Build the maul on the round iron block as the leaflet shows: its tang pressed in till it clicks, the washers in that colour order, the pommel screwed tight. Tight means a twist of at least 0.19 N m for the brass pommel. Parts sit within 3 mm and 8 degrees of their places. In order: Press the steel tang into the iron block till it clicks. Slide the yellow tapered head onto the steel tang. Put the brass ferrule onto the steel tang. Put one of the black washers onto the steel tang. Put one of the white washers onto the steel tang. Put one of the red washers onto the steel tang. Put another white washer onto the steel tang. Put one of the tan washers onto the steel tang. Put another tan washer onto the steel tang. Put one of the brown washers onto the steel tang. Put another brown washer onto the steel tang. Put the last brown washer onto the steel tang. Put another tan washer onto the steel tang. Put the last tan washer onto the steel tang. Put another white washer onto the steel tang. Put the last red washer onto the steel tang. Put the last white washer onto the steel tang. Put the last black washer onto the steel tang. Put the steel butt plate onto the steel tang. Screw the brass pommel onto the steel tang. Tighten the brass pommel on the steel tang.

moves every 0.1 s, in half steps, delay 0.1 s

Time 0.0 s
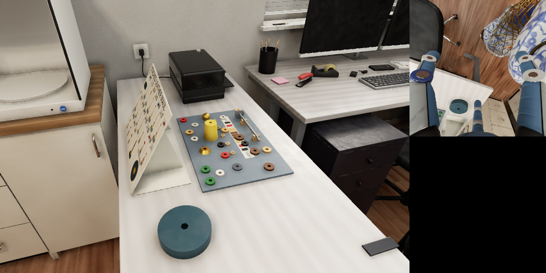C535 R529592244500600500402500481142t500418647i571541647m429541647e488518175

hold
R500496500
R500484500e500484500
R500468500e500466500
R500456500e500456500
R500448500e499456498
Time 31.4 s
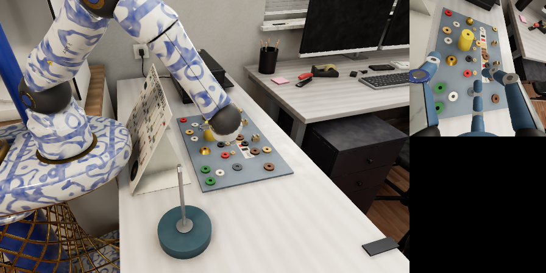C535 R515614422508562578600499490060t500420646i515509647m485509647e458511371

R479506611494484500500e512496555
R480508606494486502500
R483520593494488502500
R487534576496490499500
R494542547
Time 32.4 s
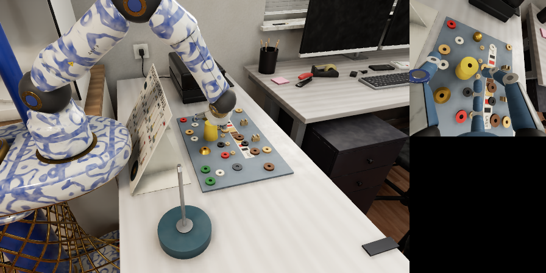C535 R509624453496567574600500505060t500420646i515509647m485509647e467516388

R503514510
R506528521
R505538526
R504540524
R503536520
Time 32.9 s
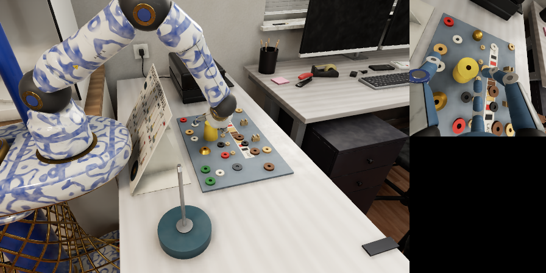C535 R510631457496567574600500505060t500420646i515509647m485509647e470520389

R504530515
R502518508
hold
R500498500
hold
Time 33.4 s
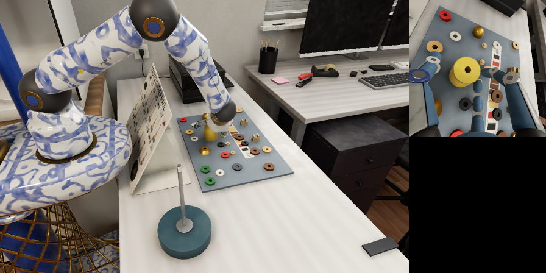C535 R510636460496567574600500505060t500420646i515509647m485509647e474525390

hold
hold
Rt500516502i494496500m507496500
Rt500532505
Rt500532504
Rt500528499
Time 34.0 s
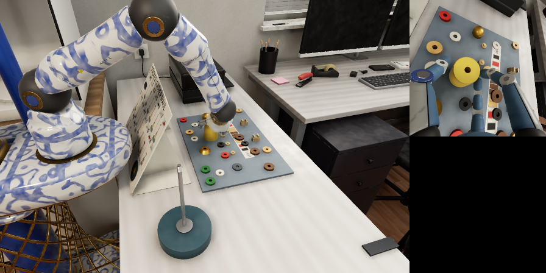C535 R510636460496567574600500505035t500447651i510506647m490507648e474525390

Rt500523496m502497498
Rt500528495i497496498m502493497
Rt500531493i496491496m503487495
Rt500531492i495485494m504481493
Rt500531491i494480492m508479491
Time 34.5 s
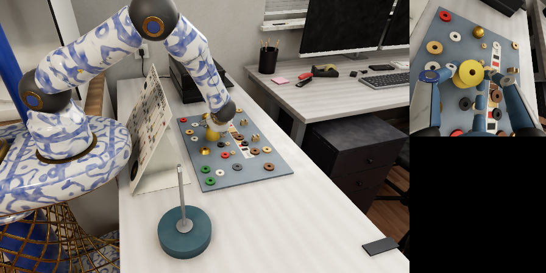C535 R510636460497567574600500505034t500455650i509511648m490512648e474525390

Ri491479491m509479491
hold
hold
R499478498
R498454494
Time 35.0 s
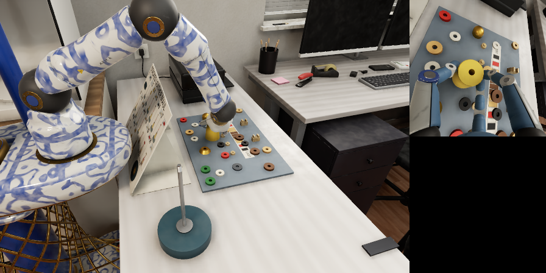C535 R510636460497567574600500505033t500454650i509510648m491511647e474525390

R494430479502502501500
R491418459
R487422435503504503500
R483434418503506503500
R482442408503506505500
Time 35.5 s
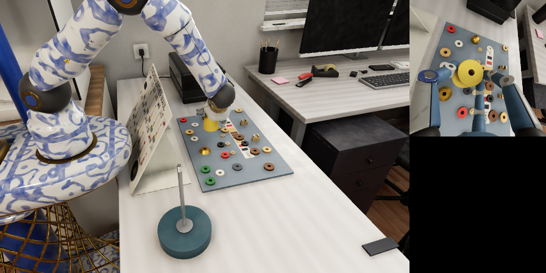C535 R508616447499566575600501501033t500454650i509509647m491511647e461509384

R484444405501504504500
R484444405497504505500
R481444404493502504500
R481444404490502503500
R482444406492502502500
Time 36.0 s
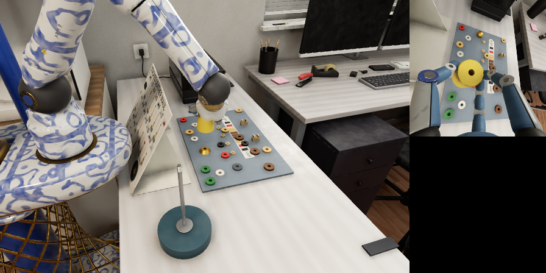C535 R504601422500568573600503497033t500454650i509509647m491511647e447498379

R482444406494506502500
R483444403498508501500
R481444404500510500500
R482444406502510499500
R482444406501510498500
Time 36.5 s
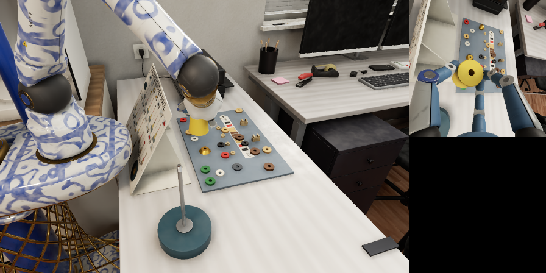C535 R499588400505570571599502490033t500454650i509509647m491511647e436493377

R483444403501512498500
R483448401503512497500
R481454402505512495500
R483464401503510497500
R482476408
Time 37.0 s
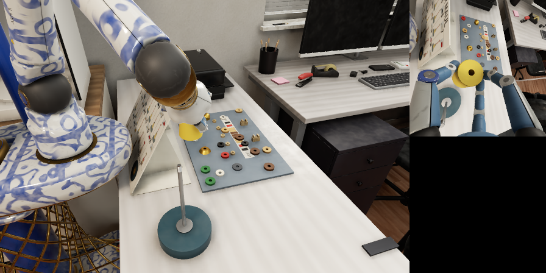C535 R494574372517567572598499479033t500454650i509509647m491511647e428491372

R487490427
R491498449
R495500474
R499500490
hold
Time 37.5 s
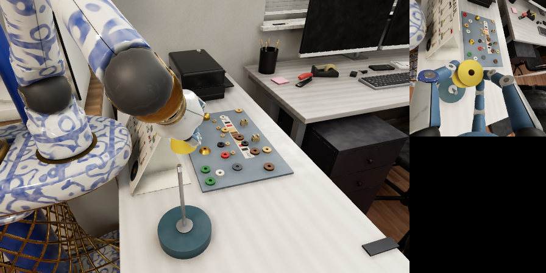C535 R492572360517567572598499479033t500454650i509509647m491511647e430493367

hold
R495498483
R493498465498500499500
R492500454496500499500
R491502457496500499500
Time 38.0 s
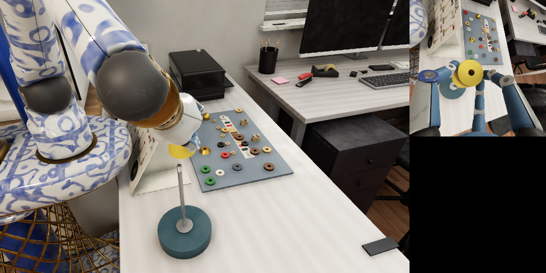C535 R491573354517568571598498479033t500454650i509509647m491511647e430494365

R494510470
R496522485
R501522496
R500516500
R500514500
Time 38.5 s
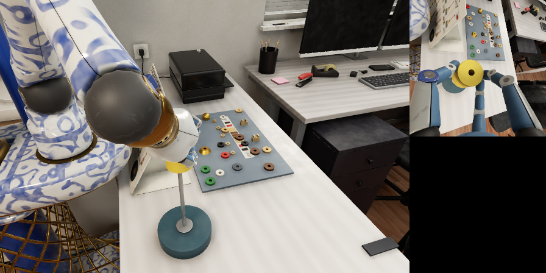C535 R490576350517569570598497479033t500454650i509509647m491511647e432496362

R500512500
R500508500
hold
hold
hold
R500516500
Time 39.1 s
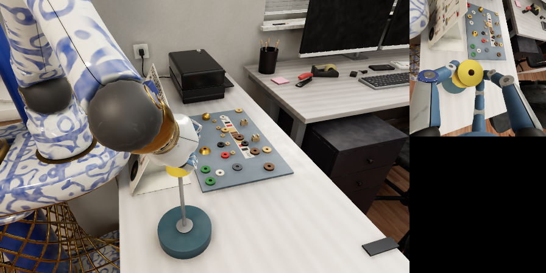C535 R490579350517569570598498479033t500454650i509509647m491511647e432497361

R500536500
R499554498
R499564498
R500582500
R502596499498500501500
